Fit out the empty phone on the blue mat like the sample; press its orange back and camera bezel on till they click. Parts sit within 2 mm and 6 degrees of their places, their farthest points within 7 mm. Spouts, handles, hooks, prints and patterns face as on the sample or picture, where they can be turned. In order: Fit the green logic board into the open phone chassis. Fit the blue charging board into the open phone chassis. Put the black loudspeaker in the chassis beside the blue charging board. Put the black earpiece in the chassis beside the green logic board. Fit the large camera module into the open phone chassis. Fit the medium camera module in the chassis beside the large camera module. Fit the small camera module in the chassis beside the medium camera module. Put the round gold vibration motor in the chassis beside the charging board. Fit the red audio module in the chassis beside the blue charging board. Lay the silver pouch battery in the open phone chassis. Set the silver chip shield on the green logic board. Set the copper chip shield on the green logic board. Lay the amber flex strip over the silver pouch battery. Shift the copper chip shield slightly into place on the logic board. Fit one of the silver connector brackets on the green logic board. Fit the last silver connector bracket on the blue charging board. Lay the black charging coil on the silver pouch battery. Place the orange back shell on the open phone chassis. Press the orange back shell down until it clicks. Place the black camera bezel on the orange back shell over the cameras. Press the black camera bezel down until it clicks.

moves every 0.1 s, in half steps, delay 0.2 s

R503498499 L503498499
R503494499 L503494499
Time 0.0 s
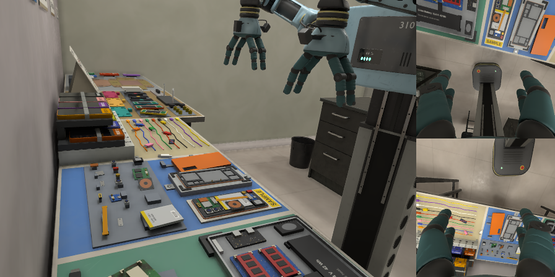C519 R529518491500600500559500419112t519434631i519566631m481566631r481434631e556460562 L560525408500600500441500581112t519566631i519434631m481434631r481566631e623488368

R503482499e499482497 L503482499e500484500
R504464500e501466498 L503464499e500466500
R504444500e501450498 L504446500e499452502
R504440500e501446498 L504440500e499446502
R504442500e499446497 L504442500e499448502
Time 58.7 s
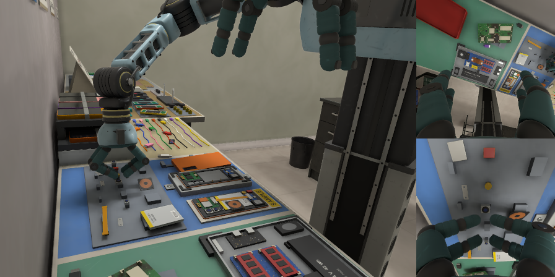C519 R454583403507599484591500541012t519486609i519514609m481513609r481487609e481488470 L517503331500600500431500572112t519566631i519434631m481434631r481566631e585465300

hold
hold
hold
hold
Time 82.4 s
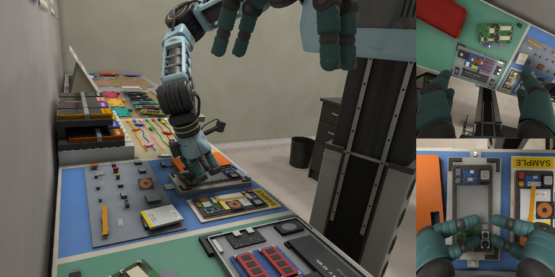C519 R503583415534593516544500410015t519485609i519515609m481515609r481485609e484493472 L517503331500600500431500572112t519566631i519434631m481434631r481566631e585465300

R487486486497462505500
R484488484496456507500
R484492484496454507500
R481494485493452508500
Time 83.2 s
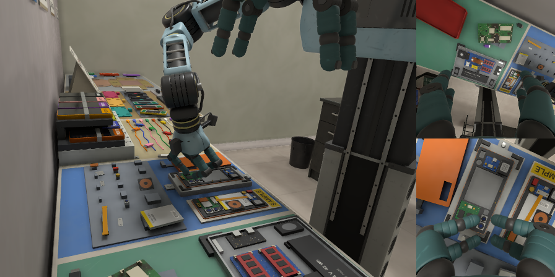C519 R497580411519595523578500438015t519485609i519515609m481515609r481485609e482494467 L517503331500600500431500572112t519566631i519434631m481434631r481566631e585465300

R485498487493452505500e492496486
R485498487491452504500
R485498487491454504500
R485498487492454502500
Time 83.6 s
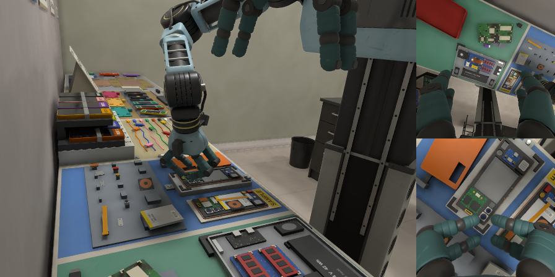C519 R494580409511597523591500459015t519485609i519515609m481515609r481485609e481495465 L517503331500600500431500572112t519566631i519434631m481434631r481566631e585465300

R486498488492454502500
R485498487492454502500
R486498488492454502500
R485498489493454501500
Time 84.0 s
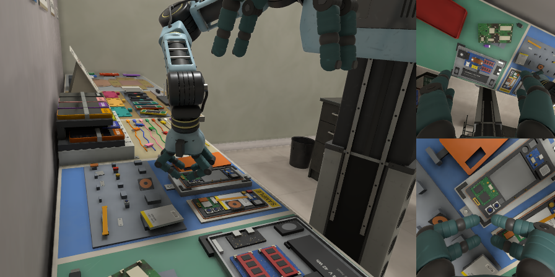C519 R491580406504598521599500484015t519485609i519515609m481515609r481485609e481494464 L517503331500600500431500572112t519566631i519434631m481434631r481566631e585466300

R485498489491452500500
R485500489491452500500
R486500488491452500500
R486498488492454498500
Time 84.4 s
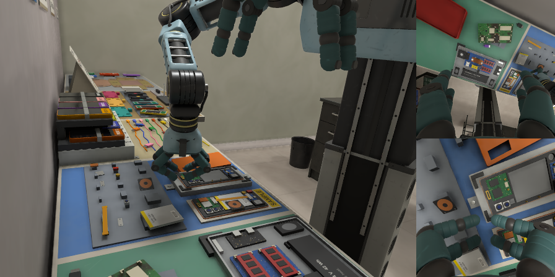C519 R488580404498599516599500511015t519485609i519515609m481515609r481485609e480493464 L517503331500600500431500572112t519566631i519434631m481434631r481566631e585466300

R485498487492454498500
R484498488492454498500
R485498489492454498500
R485498489493454496500
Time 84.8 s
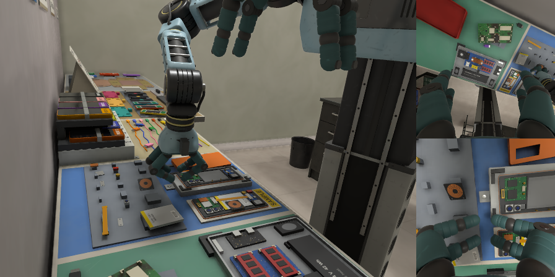C519 R485580402496599510591500541015t519485609i519515609m481515609r481485609e480492465 L517503331500600500431500572112t519566631i519434631m481434631r481566631e585466300

R485498489491454495500
R485498487492452493500
R484498488494452494500
R484498488494452494500
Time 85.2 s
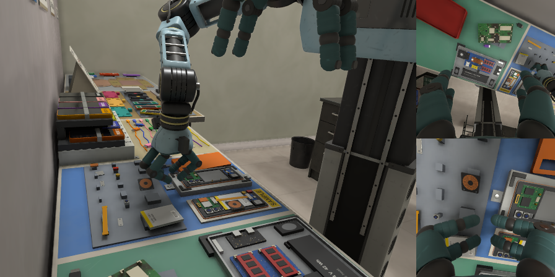C519 R482580400497600504577500564015t519485609i519515609m481515609r481485609e480490466 L517503331500600500431500572112t519566631i519434631m481434631r481566631e585466300

R484500488494454494500
R485500487494454494500e493490492
R485498487495454493500
R483498486495454493500
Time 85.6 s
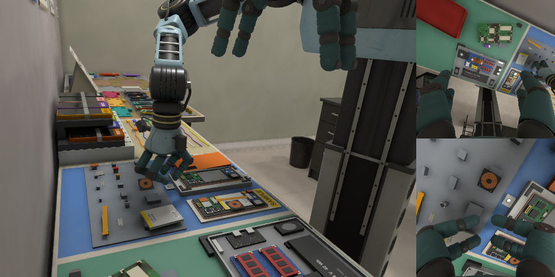C519 R479580398500600501557500582015t519485609i519515609m481515609r481485609e479489465 L517503331500600500431500572112t519566631i519434631m481434631r481566631e585466300

R482498487497454494500
R483498486497454494500
R483498486497452494500
R483498486498452492500
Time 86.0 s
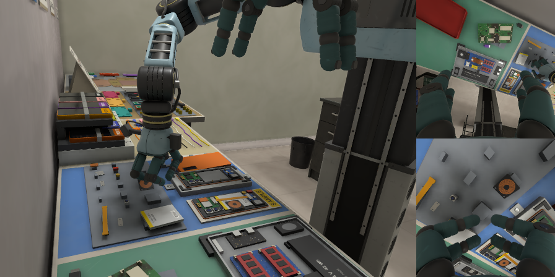C519 R476580395504600499533500594015t519485609i519515609m481515609r481485609e478489463 L517503331500600500431500572112t519566631i519434631m481434631r481566631e585465300

R481500485498452492500
R481500485499454493500
R481500485499454493500
R479500484499454493500
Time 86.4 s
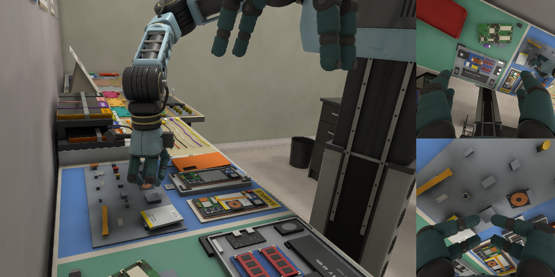C519 R473580393509600500506500600015t519485609i519515609m481515609r481485609e477489460 L517503331500600500431500572112t519566631i519434631m481434631r481566631e585465300

R483502486499460493500
R492500491500474496500
R498500496
hold
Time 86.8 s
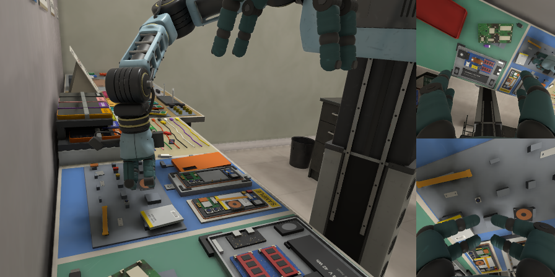C519 R469580390514599502481500598015t519485609i519515609m481515609r481485609e477490455 L517503331500600500431500572112t519566631i519434631m481434631r481566631e585465300

hold
hold
R496500495501488498500
R492504491502476497500
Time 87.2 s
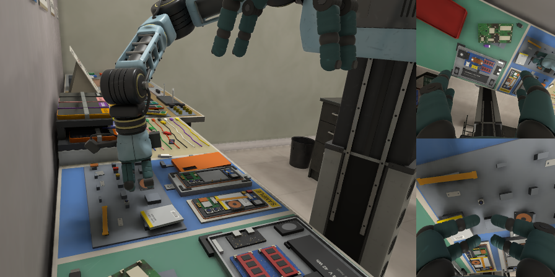C519 R469580390514599503478500598015t519485609i519515609m481515609r481485609e477490455 L517503331500600500431500572112t519566631i519434631m481434631r481566631e585465300

R488506489502470497500
R491508492502474497500
R494512494501482498500
R498514499501488498500
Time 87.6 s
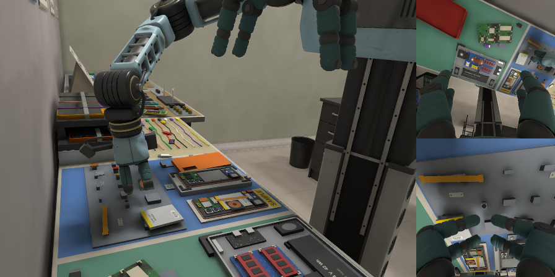C519 R467581389515599506466500594015t519485609i519515609m481515609r481485609e477491452 L517503331500600500431500572112t519566631i519434631m481434631r481566631e585465300

hold
hold
R503500499
hold
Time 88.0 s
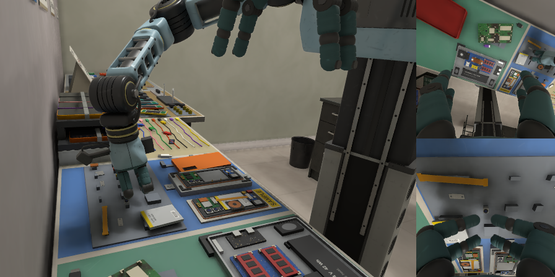C519 R467583388516598507460500591015t519485609i519515609m481515609r481485609e477493449 L517503331500600500431500572112t519566631i519434631m481434631r481566631e585465300

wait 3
R501504498
R501508498500502500500
R501514498
R501516498
R503514499
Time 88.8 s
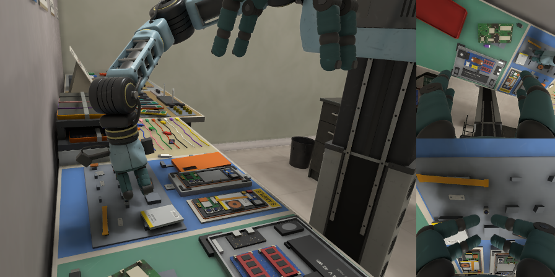C519 R467584388516598507460500592015t519485609i519515609m481515609r481485609e477493449 L517503331500600500431500572112t519566631i519434631m481434631r481566631e585465300

R502510501
hold
hold
R503500499
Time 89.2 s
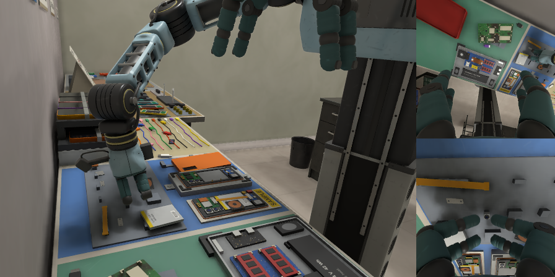C519 R466587388516598507460500592015t519485609i519515609m481515609r481485609e477494448 L517503331500600500431500572112t519566631i519434631m481434631r481566631e585465300

hold
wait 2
Rt500505500i500495500m500495500r500505500
hold
Rt500505500i500495500m500495500r500505500
